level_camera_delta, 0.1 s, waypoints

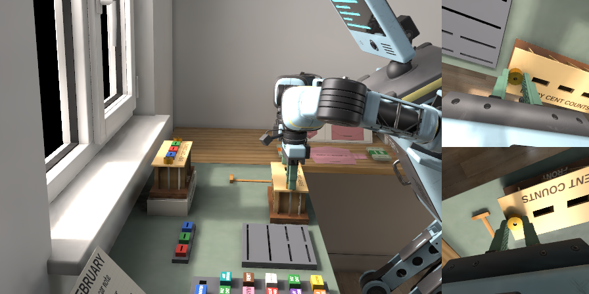R 219 511 1644, 0 100 0, -15 0 -99, 26. L 209 512 1416, -1 100 0, -4 0 100, 26. Base. Camera 634, 1 28 96, 100 -2 0

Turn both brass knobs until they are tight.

R500500498500574500485 L501499501500579500485 B500499500
